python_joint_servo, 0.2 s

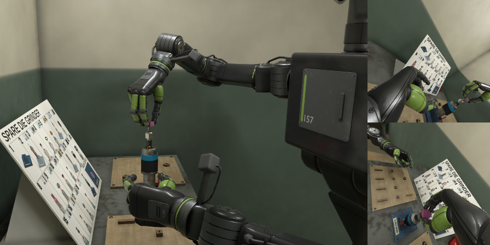R joints 86 74 -68 118 90 -71 14, 436 -267 229, -1 0 -100, 85 53 -1, 19, tips 15 28 124, 24 61 125, 6 62 125, -10 41 58, -21 40 53. L joints 38 34 -52 97 123 -19 17, 498 -25 162, -18 -98 0, -98 18 0, 25, tips 15 -19 124, 15 -74 125, 7 -43 74, -10 -40 66, -21 -39 59. Torso joints 441. Base. Camera 651 616 415, -33 -92 -20, -94 33 2
right.servo_j([1.502, 1.290, -1.185, 2.064, 1.567, -1.241, 0.243])
right.gripper.move(0.019)
right.move_thumb(0.015, 0.028, 0.124)
right.move_index(0.024, 0.061, 0.125)
right.move_middle(0.006, 0.062, 0.125)
right.move_ring(-0.010, 0.041, 0.058)
right.move_little(-0.021, 0.040, 0.053)
left.servo_j([0.655, 0.598, -0.908, 1.685, 2.145, -0.327, 0.305])
left.gripper.move(0.025)
left.move_thumb(0.015, -0.019, 0.124)
left.move_index(0.015, -0.074, 0.125)
left.move_middle(0.007, -0.043, 0.074)
left.move_ring(-0.010, -0.040, 0.066)
left.move_little(-0.021, -0.039, 0.059)
torso.move(0.441)
base.move(0.000, 0.000, 0.000)

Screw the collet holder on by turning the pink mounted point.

right.servo_j([1.525, 1.245, -1.208, 2.192, 1.281, -1.404, 0.822])
right.gripper.move(0.004)
right.move_thumb(0.018, 0.048, 0.118)
right.move_index(0.022, 0.050, 0.122)
right.move_middle(0.006, 0.053, 0.121)
right.move_ring(-0.011, 0.042, 0.056)
right.move_little(-0.021, 0.041, 0.052)
left.servo_j([0.656, 0.597, -0.909, 1.684, 2.145, -0.327, 0.305])
left.gripper.move(0.024)
left.move_index(0.015, -0.075, 0.126)
